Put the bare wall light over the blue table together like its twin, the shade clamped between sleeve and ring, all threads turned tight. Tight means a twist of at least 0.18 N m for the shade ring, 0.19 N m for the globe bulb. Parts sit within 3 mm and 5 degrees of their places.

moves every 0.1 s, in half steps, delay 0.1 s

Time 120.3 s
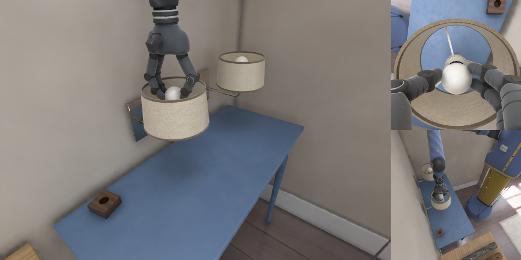C533 R476554388500600499410500543042t500467676i515528677m485536678e558435452

R508500509t500498500i500502500m500502500
R505494506t500497500i500502500m500503500e499498498
R504478502501490502500t500497500i500502500m500504500e499484496
R503456497501476502500t500490500i500511500m500509500e501456492
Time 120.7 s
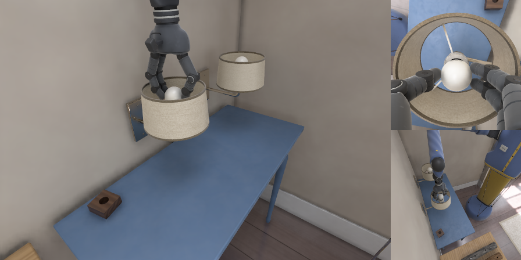C533 R477554389500600500412500548049t500463676i515533678m485537678e559435452

R505432493501470502500i500513500m500506500e507432489
R508420494503468503500t500494500i500509500e514430492
R517420492505470509500e527446504
R531426491508472517500e543456519
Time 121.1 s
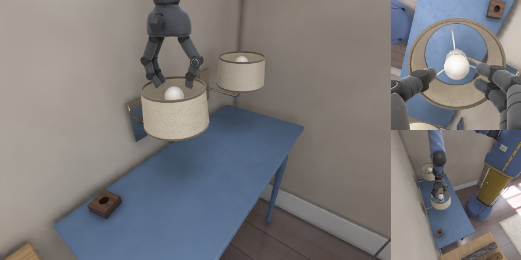C533 R478540389497600501404497527067t500455676i515544678m485544678e563420452

R542438489510476522500
R550452485511482527500
R551462484511486530500
R551468484511486530500
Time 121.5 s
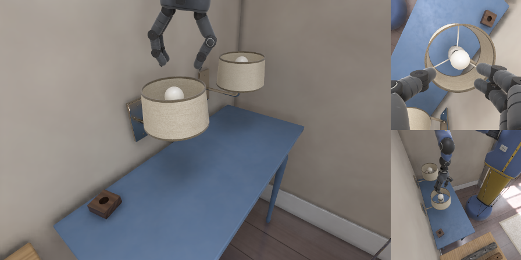C533 R486529387479598507403479511067t500455676i515544678m485544678e575414458

R544472485509486527500
R534480488506490521500
R522488492504494512500e525500516
R511492494502498506500
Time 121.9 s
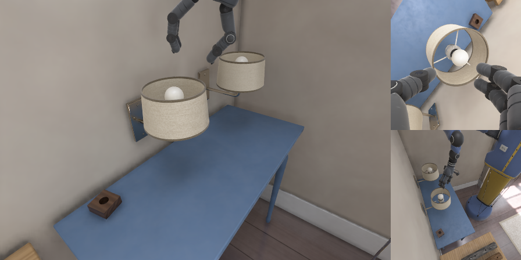C533 R494524385461592510408461501067t500455676i515544678m485544678e582413463

R502496496
hold
hold
hold
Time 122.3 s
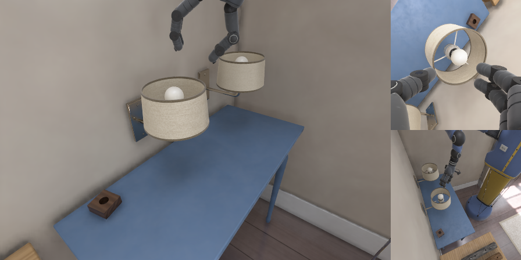C533 R494523385460591510408460501067t500455676i515544678m485544678e583413463

hold
hold
hold
hold
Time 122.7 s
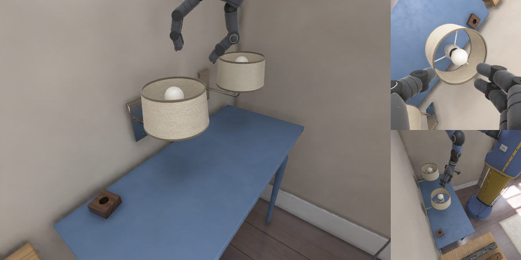C533 R494523385460591510408460501067t500455676i515544678m485544678e583413463

hold
hold
hold
hold
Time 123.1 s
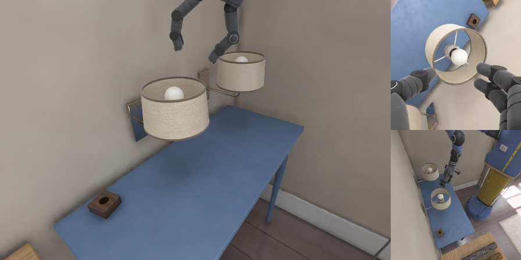C533 R494523385460591510408460501067t500455676i515544678m485544678e583413463

hold
hold
hold
hold
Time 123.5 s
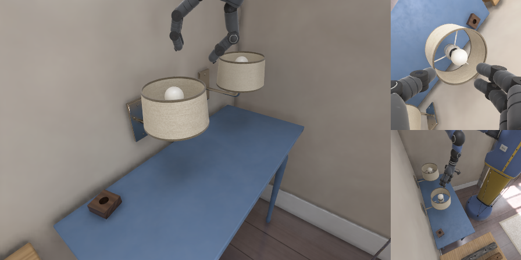C533 R494523385460591510408460501067t500455676i515544678m485544678e583413463

done
